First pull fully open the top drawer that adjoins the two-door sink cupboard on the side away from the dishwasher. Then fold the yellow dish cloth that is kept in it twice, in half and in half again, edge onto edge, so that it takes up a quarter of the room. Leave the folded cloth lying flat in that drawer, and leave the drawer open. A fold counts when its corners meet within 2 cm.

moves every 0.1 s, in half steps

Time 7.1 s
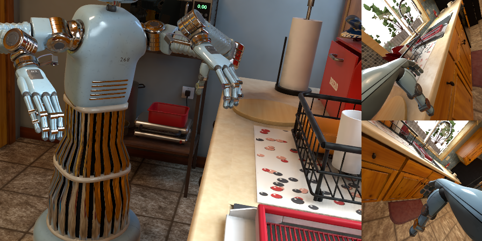C519 R424602510500600500560500420108t516523626i525655627m507655627r489656622l472656603e334561574 L533579547500600500440500580108t516477626i525345627m506345627r489344622l472344603e552562635

Rt500501500i500499500m500499500r500499500l500499501
R504500500501500497500t500508502i500488500m500488500r500488500l500493503
R513504501502502495500t500510502i500488500l500491503
R529508504503506490500t500510500i500488500m500488500r500488500l500489501
R547514506506508483500t500512500i500488500m500488500r500488500l500489499
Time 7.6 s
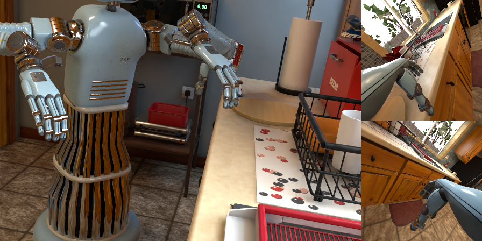C519 R429603510506600502557498418091t516534628i525641627m506641627r489642622l472643607e335560572 L533579546500600500440500580108t516477626i525345627m506345627r489344622l472344603e552562635

R564518506508510476500t500511500i500488500m500488500r500488500l500489499
R575522506508514471500i500488500m500488500r500488500l500489500
R579524506510516469500t500506499i500488500m500488500r500488500l500488500
R581526506511514468500t500504499i500488500m500488500r500488500l500488500e541580461
R584526507511514468500t500510500i500495500m500495500r500495500l500495500e547614467
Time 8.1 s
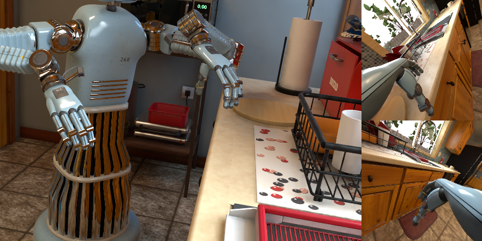C519 R451609512533594509545493411060t516544628i525621627m506621627r489622622l473624606e343568562 L533579546500600500440500580108t516477626i525345627m506345627r489344622l472344603e552561635

R586528508511514468500t500511500i500496500m500495500r500496500l500496500
R587528510511514468500t500512500
R585526511509514467500t500501500i500497500m500498500 L501498502
R585526511509516467500t500507500i500492499m500496499
R585530509511516468500t500502500i500499500m500499500
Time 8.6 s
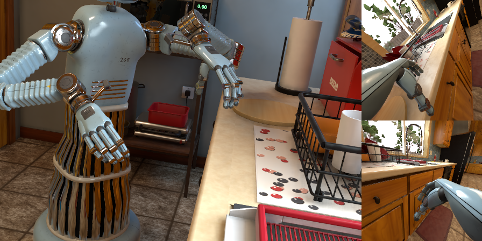C519 R476616514560579511530491405043t516557628i525615627m506617627r489620622l473622606e362601559 L533579546500600500440500580108t516477626i525345627m506345627r489344622l472344603e552562635

R585530509511514468500t500509500i500496500m500497500
R583530509510514469500t500502499i500504500m500502500e585584538
R583530511510516469500i500503500m500502500e588576546
R585528509511516468500
R585530509511516468500
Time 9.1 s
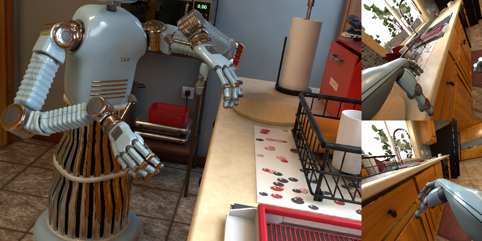C519 R500623516582557508514494401041t516561627i525618627m506618627r489619622l473622606e386623569 L533579546500600500440500580108t516477626i525345627m506345627r489344622l472344603e552562635

R583532509510516469500t500499500
R578532509509514473500
R573530507509512478500
R566526505505508485500e567510530
R557524504503504492500e548496503
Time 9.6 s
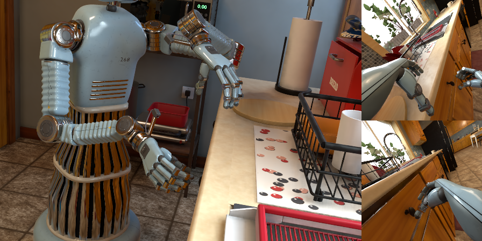C519 R521629518592538503504499400042t516560627i525618627m506618627r489619622l473622606e409633584 L534579547500600500440500580108t516477626i525345627m506345627r489344622l472344603e552562635

R549522501e539490490
R548522501e537488484
R541520502500502500500e530488482
R530514501e522490485
R518506502500500500500e512494491
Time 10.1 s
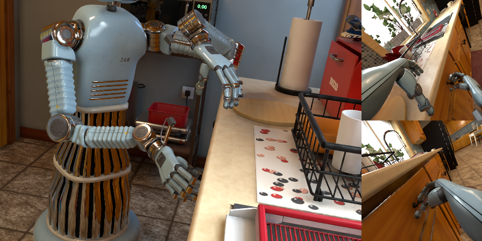C519 R532634518593537503503500400042t516560627i525618627m506618627r489619622l473622606e419630580 L533579546500600500440500580108t516477626i525345627m506345627r489344622l472344603e552562635

hold
hold
Rt500507499i500493500m500493500r500493500l500493500
Rt500511501i500488500m500488500r500488500l500488500
Rt500512499i500488500m500488500r500488500l500488500
Rt500508500i500497500m500498500l500494500
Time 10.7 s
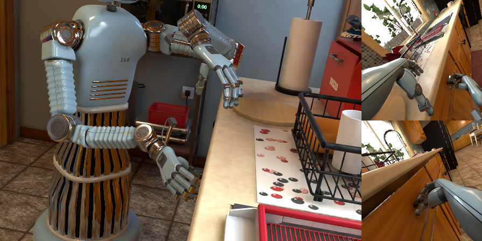C519 R533634518593537503503500400021t516570628i525607627m506608627r489609622l472611606e419629580 L533579546500600500440500580108t516477626i525345627m506345627r489344622l472344603e552562635

Rt500509498i499495499m500497499r500495500l500496500
Rt501516496i499491498m500496499r500496500l500497500
Rt502520493i499487497m500493498
hold
Rt501515493i498486498m500491499r500494500l500493500
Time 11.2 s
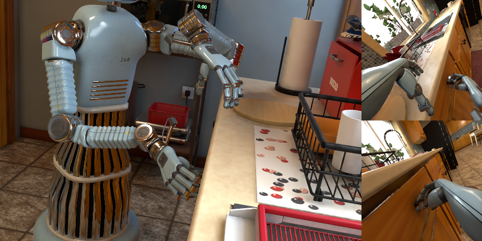C519 R533634519593537503503500400010t517579626i525605626m507605626r489603623l472606606e419629580 L534579547500600500440500580108t516477626i525345627m506345627r489344622l472344603e552562635

Rt501510495i499488498m500492499 L498498501
Rt500506497i499491499m500494500
Rt501511495i499489498m499494498
Rt500508497i499493499m499496499
Rt501510497i499492499 Lt500493500i500507500m500507500r500507500l500504503
R489500500t501516493i498488497m500494498 L500500500t500491502i500512500m500512500r500512500l500509503
